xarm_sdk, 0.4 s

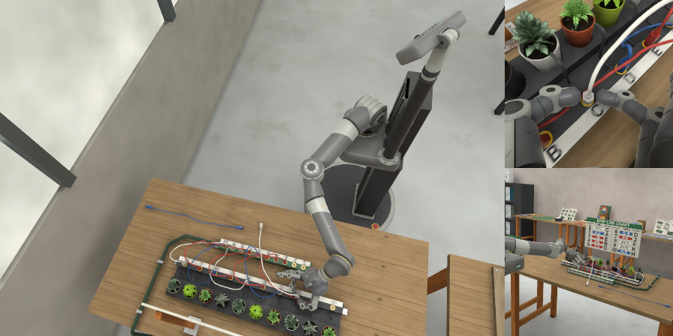R 204 823 53, 52 53 -67, 71 -71 -1, 20, tips 0 -23 157, 30 114 166, 0 20 159, -30 114 165. Base. Camera 185 1044 1547, 22 -45 -86, -95 -29 -9
arm.set_servo_cartesian([203.7, 822.8, 53.2, -179.1, -48.0, 44.4])
arm.set_gripper_position(109)
arm.move_thumb(0.0, -23.1, 157.4)
arm.move_index(30.3, 113.7, 165.7)
arm.move_middle(0.0, 19.8, 158.9)
arm.move_ring(-30.3, 114.3, 165.5)
base.move(0.0, 0.0, 0.0)

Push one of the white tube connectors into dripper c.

arm.set_servo_cartesian([203.4, 822.4, 52.0, -179.7, -48.5, 45.2])
arm.set_gripper_position(231)
arm.move_thumb(0.0, -35.1, 158.4)
arm.move_index(30.3, 124.7, 156.7)
arm.move_middle(0.0, 28.8, 159.9)
arm.move_ring(-30.3, 124.4, 156.6)
